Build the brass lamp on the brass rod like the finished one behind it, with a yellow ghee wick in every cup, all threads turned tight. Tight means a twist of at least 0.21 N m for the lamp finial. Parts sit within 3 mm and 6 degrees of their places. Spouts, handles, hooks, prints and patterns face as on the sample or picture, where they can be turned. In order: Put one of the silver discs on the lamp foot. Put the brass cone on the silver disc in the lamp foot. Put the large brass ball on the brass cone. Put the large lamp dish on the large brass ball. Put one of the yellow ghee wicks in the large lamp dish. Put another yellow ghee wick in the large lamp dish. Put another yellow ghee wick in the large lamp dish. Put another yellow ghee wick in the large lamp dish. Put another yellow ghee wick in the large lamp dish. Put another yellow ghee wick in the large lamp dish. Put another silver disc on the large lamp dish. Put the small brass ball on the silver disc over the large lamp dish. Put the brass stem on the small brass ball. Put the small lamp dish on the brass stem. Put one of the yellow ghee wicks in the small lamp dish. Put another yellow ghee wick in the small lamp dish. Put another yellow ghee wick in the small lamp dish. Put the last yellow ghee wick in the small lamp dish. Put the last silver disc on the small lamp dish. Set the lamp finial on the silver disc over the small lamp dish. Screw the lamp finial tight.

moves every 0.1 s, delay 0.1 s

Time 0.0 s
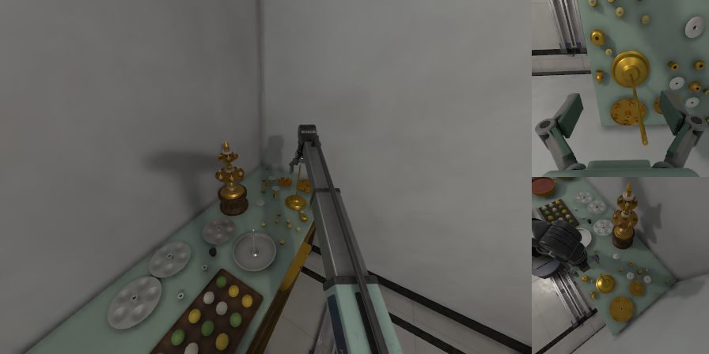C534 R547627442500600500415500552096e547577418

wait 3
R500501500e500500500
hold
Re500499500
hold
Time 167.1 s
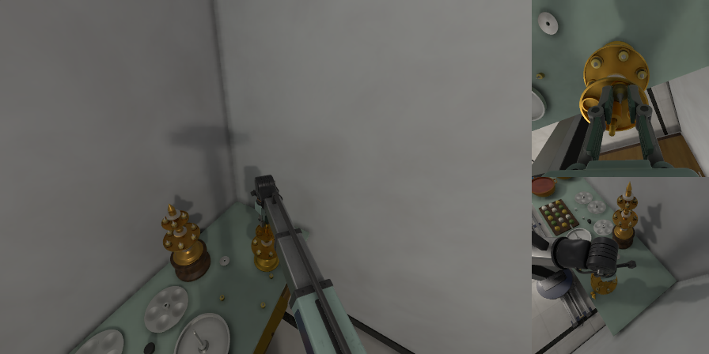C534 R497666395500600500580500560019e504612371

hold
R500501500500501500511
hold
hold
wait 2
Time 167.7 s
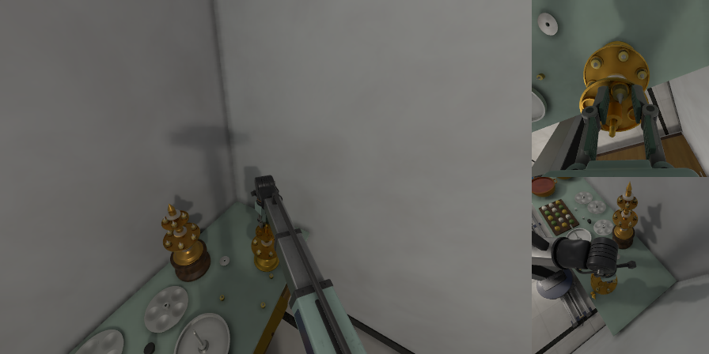C534 R497666395500600500581500559030e504612371

hold
R500495500
R500486500
R499474497
R499463490
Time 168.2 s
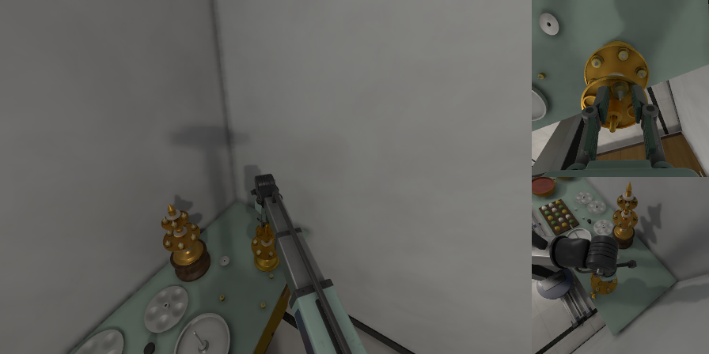C534 R497662395500600500581500559030e504609371

R499463475500499500500
R499472457
R499486443
R499498437500499499500
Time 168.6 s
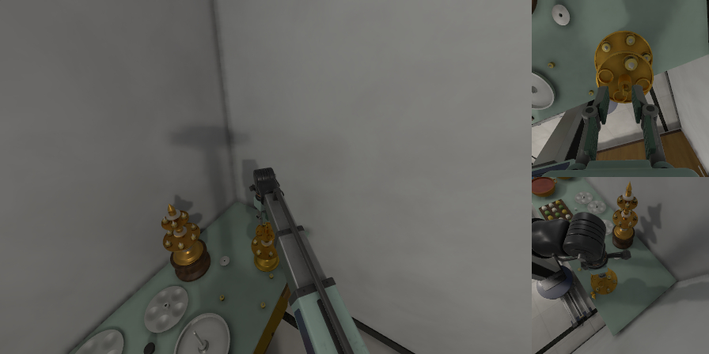C534 R496651382500600500580500560030e504600359

R499511438
R499524441500499500500
R499535447
R499544453
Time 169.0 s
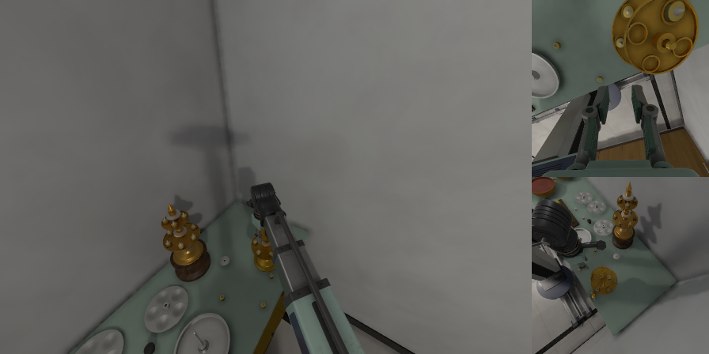C534 R497658364500600501579500562030e505606341

R499551460499499500500
R499555466
R500558470
R500559472500499500500
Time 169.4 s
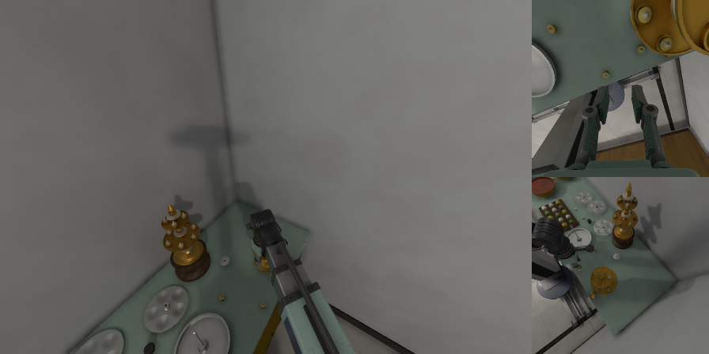C534 R497674353500600500578500562030e506618331

R499559472
R499559472
R500557473
R500554474500499501500
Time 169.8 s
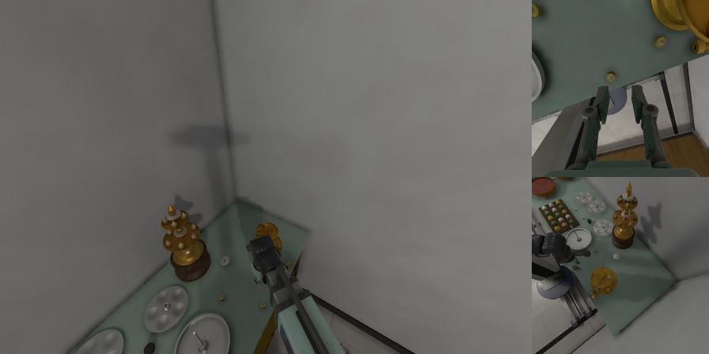C534 R496696340500600500578500562030e506635318

R500546478
R500534483
R500521490
R500510495
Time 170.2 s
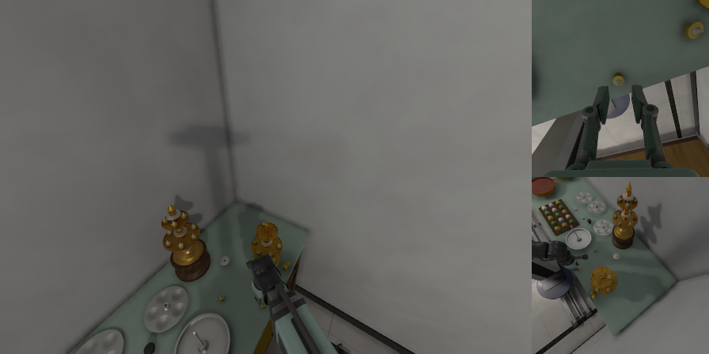C534 R496711332500600500578500563030e507649311

hold
hold
hold
R500506500
R500513500
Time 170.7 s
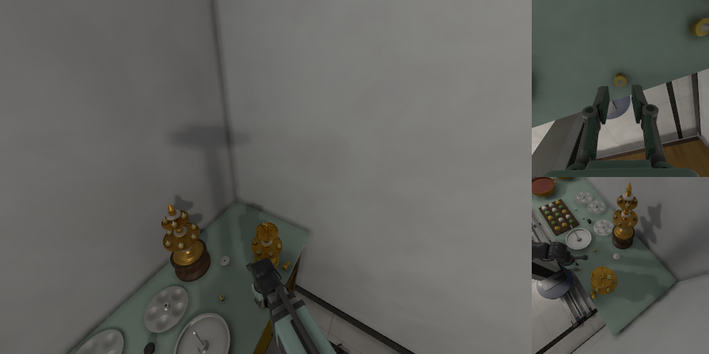C534 R496713332500600500578500563030e507651310

R500520500
R500521500
R500519500
R500515500
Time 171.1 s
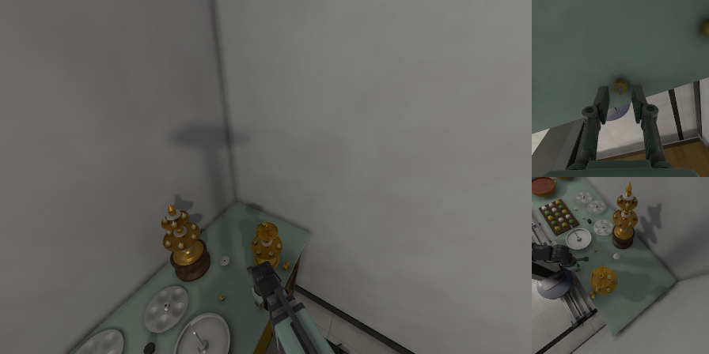C534 R496720332500600500578500563030e507657310

R500510500
hold
R500501500
hold
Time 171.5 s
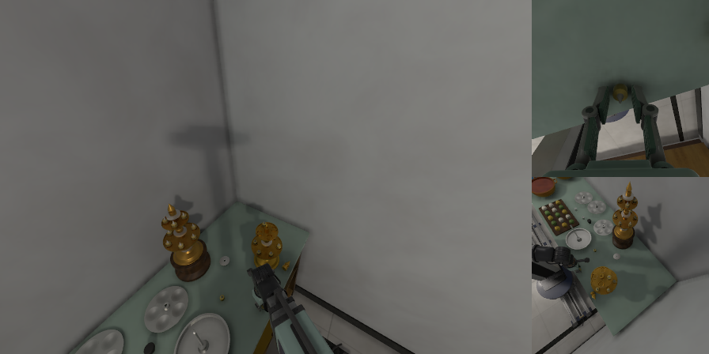C534 R496723332500600500578500563030e506659310

hold
R500500500500500500487
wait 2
R500500500500500500496
hold
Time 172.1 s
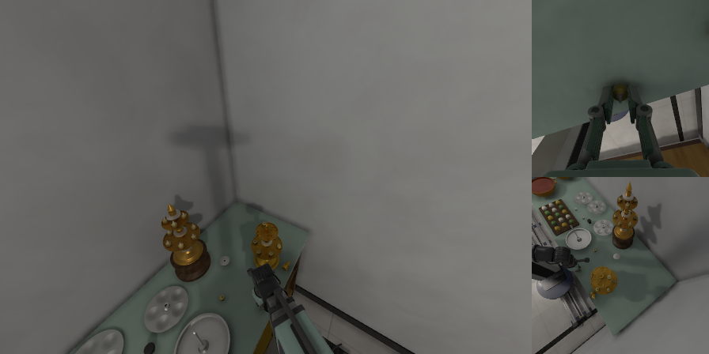C534 R496723332500600500578500563019e506659310

hold
R500495500
R500486500
R500473501
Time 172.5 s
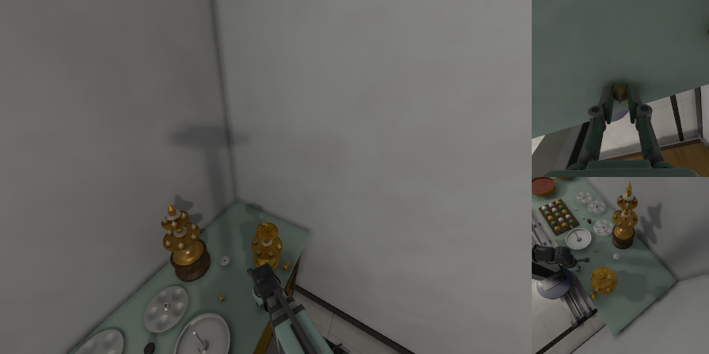C534 R496721332500600500578500563019e507657310

R501460504
R502451512
R503446521
R504444529500501499500
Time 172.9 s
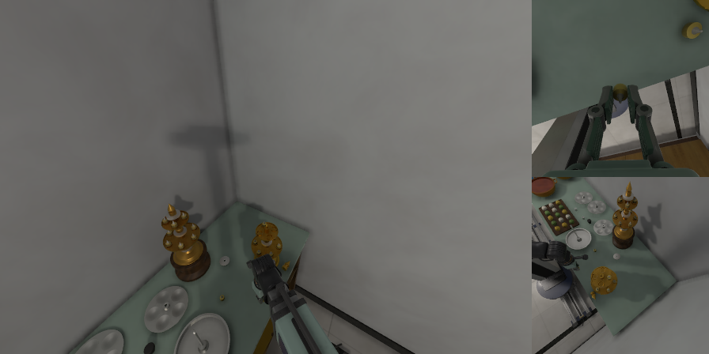C534 R497707337499600500577500563019e508648314

R505444534
R506444535500501500500
R506444536500501500500
R506444536500501500500
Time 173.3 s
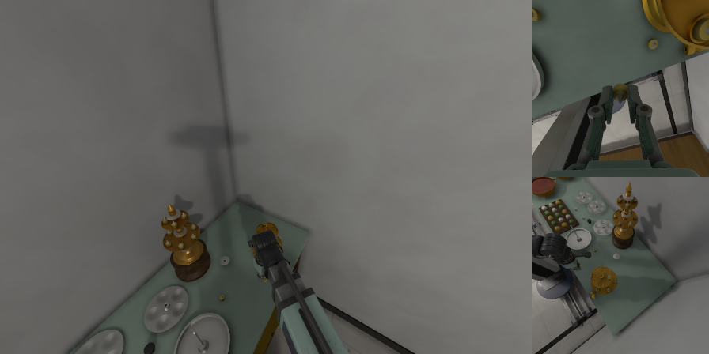C534 R498685347500600500579500562019e508629324

R506444537500501500500
R506446539
R507449542500502500500
R507457546
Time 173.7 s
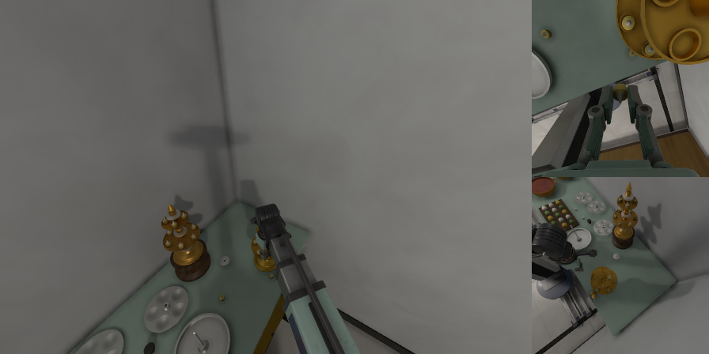C534 R500668358499600500579500561019e508617333

R508469550
R507484546500501499500
R506499536
R504506522
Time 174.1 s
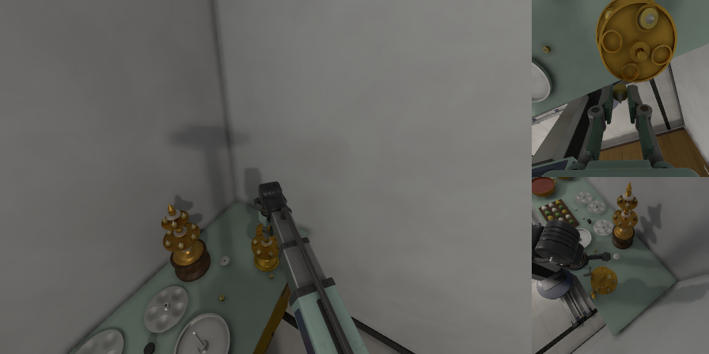C534 R502658374500600500581500559019e510606349

hold
hold
hold
hold
R499505500
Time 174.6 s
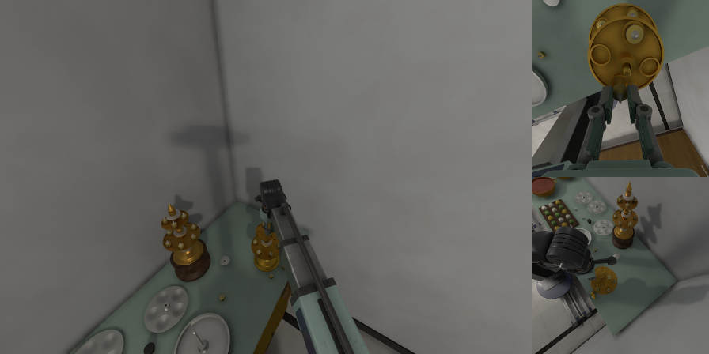C534 R503660378500600500581500559019e510607355

R499509500
R499512500
R499512500
R500511500
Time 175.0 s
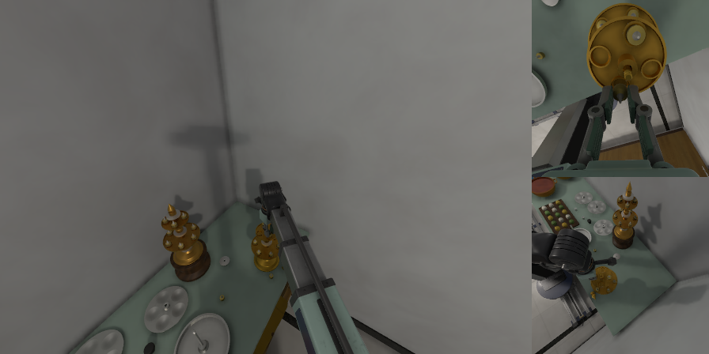C534 R503662378500600500581500559019e510609355

R500510500
R500506500
hold
hold
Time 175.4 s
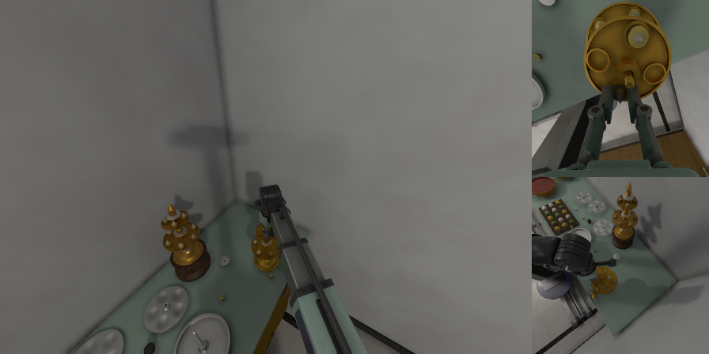C534 R503666378500600500581500559019e510612354

R500501500500500500511
hold
hold
hold
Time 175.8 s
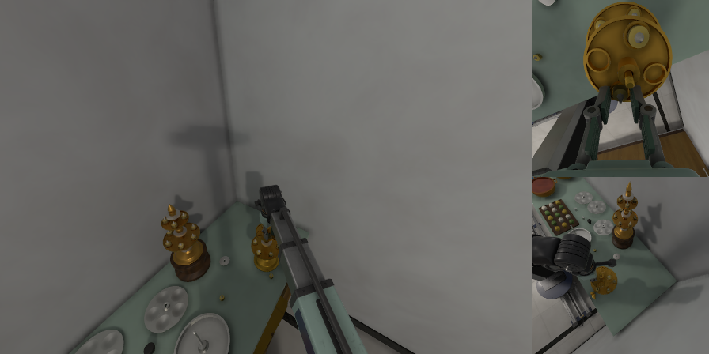C534 R503666378500600500581500559030e510613354

R500498500
R500490500
R499481499
R492471495
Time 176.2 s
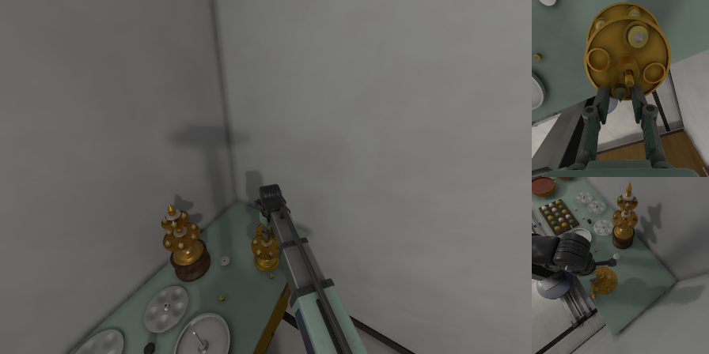C534 R503663378500600500581500559030e510610354

R483469488500498500500
R470484479500496500500
R461507471500494500500
R457528468500494500500
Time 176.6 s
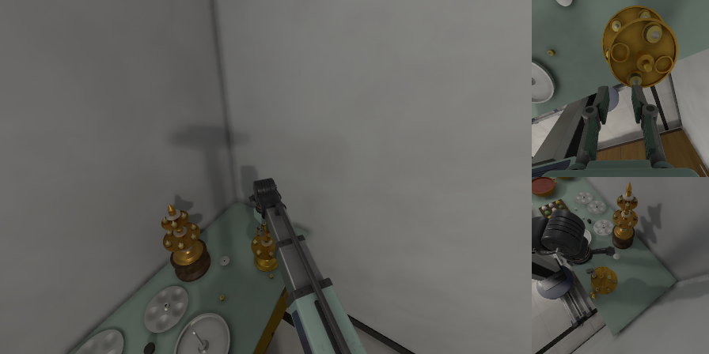C534 R496656373500600500579500562030e505604351

R457539468500494500500
R460545470499494501500
R461547471499493501500
R463548472500493501500
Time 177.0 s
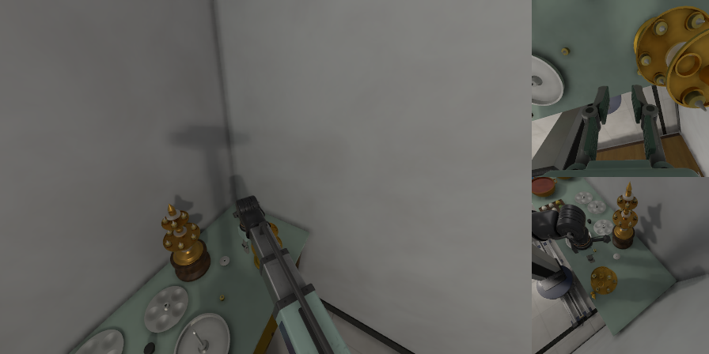C534 R480671364500600500572500569030e491617342

R463549472500493500500
R464549473500494500500
R464549473500494500500
R464549473500494501500
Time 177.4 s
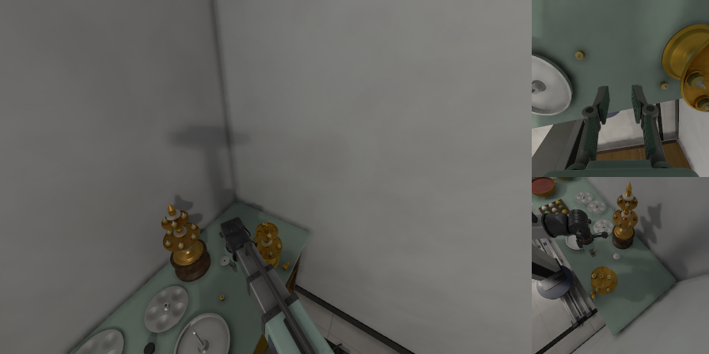C534 R468687353501600500568500573030e482629332

R464549473500494501500
R465547475500494501500
R468544477500494500500
R474534481500495500500
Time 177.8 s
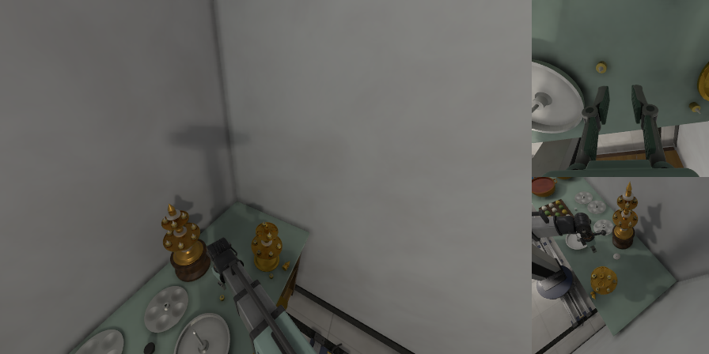C534 R454706342500600500562500579030e469647323

R482524486
R490513492500498501500
hold
hold
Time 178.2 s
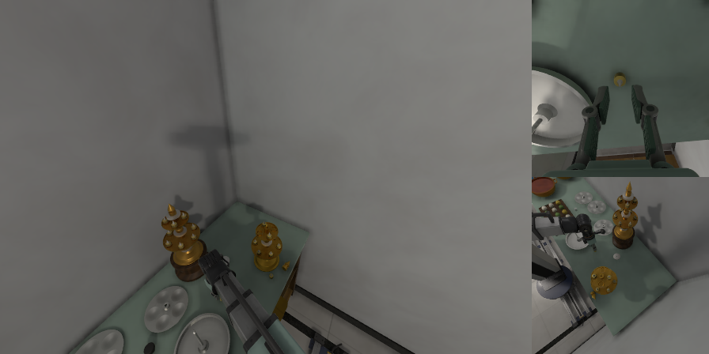C534 R449713339500600500559500581030e465652320

hold
R501507500
R502514500
R502520500
R501521501
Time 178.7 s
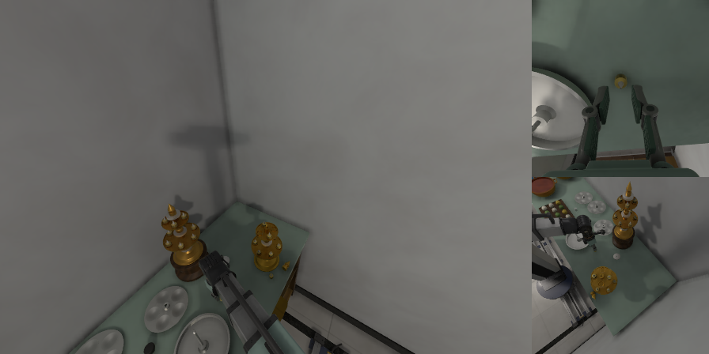C534 R450716339500600500559500581030e466655320

R500519500
R500515500
R500509500
hold
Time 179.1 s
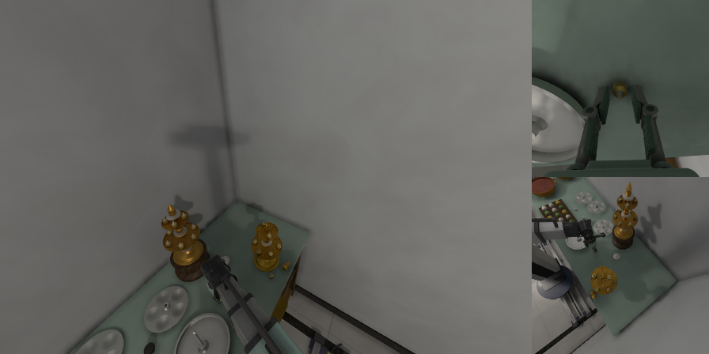C534 R450722339500600500559500581030e466660320

hold
hold
R500500500500500500487
hold
hold
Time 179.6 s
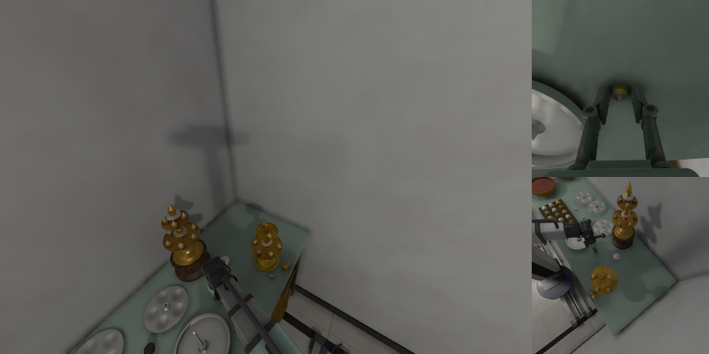C534 R450723339500600500559500581029e466660320

hold
R500498500500500500496
R500491500
R500481500
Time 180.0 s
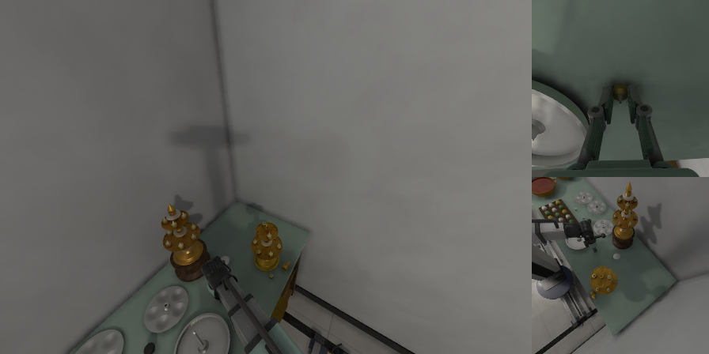C534 R450723339500600500559500581019e466660320

R502467502500499500500
R506456506500497500500
R513450514500494500500
R520448522500491500500
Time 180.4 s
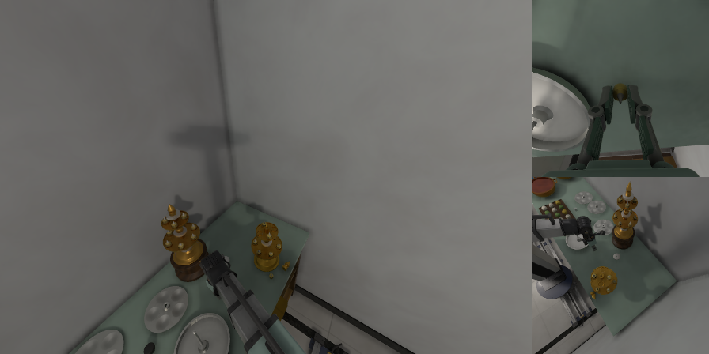C534 R452710343500600500556500583019e468648324

R525449528500488500500
R528449530500487499500
R529449531500486499500
R529449531500486499500
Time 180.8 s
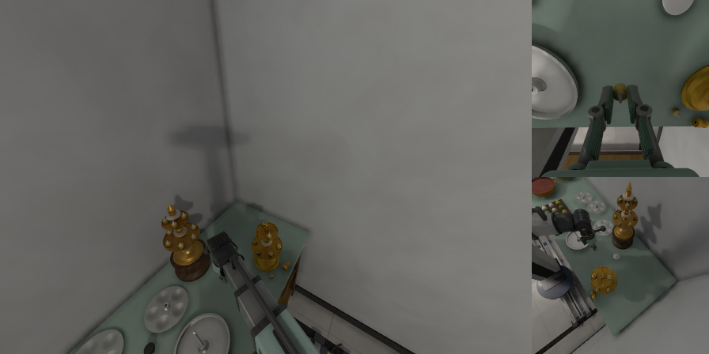C534 R458694348499600500547500588019e473637327

R529450531500486500500
R529450531500487500500
R530451532500486500500
R531453534500486499500
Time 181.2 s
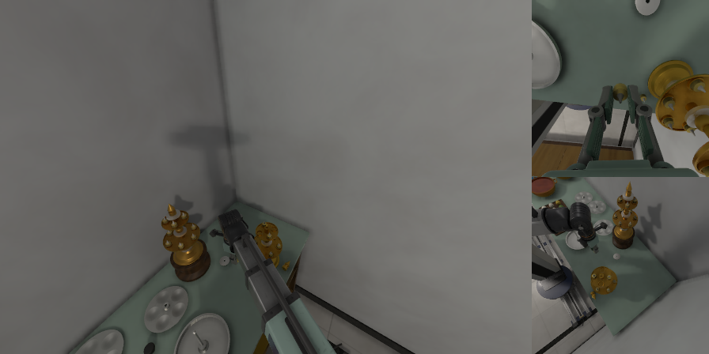C534 R470674360499600500530500595019e483618340

R533457536500485499500
R535464538500484499500
R537476540500484500500
R536489539500484500500
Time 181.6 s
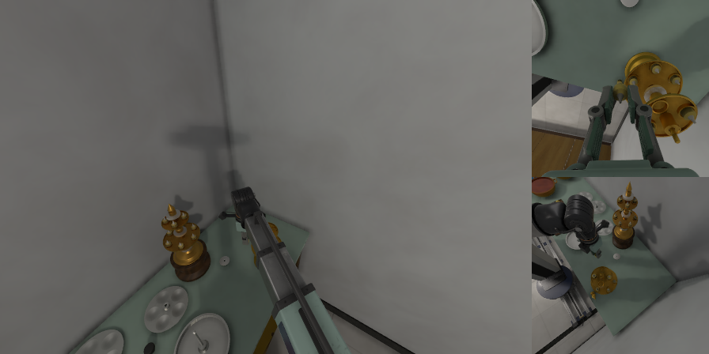C534 R480660374500600500513500599019e491608352

R529500531500488500500
R520506521500492499500
R511506511
R505504505500498500500
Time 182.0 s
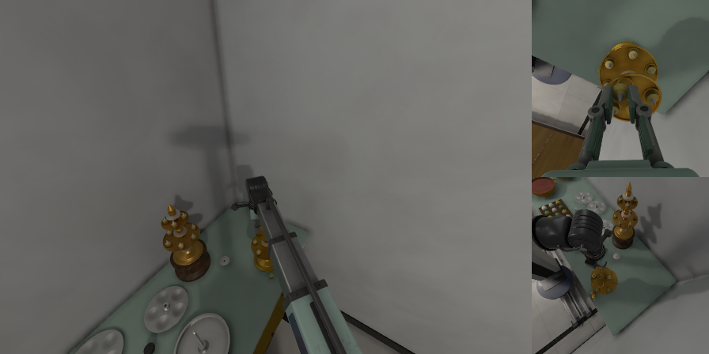C534 R491659383500600500498500600019e499607360

hold
hold
hold
R499504499
